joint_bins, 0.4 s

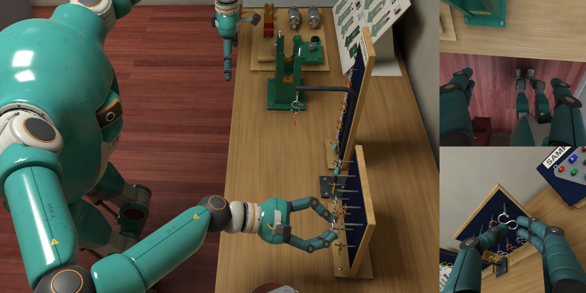R joints 71 82 -63 116 -3 -46 -131, 657 -295 182, 96 7 -26, -12 -75 -65, 14, tips 0 -16 145, 12 15 147, -12 16 147. L joints 103 74 -57 117 -76 100 -21, 434 200 229, 0 0 -100, 0 -100 0, 126, tips 0 75 145, 12 -74 147, -12 -74 147. Torso joints 412. Base. Camera 514 -759 940, -9 66 -74, 100 7 -6

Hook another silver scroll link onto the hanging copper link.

121 144 131 139 117 167 133 26 128 128 128 128 128 128 128 128 128 128 128 128 128 128 128 128 255 128 128 128 128 128 128 128 128 128 128 128 128 128
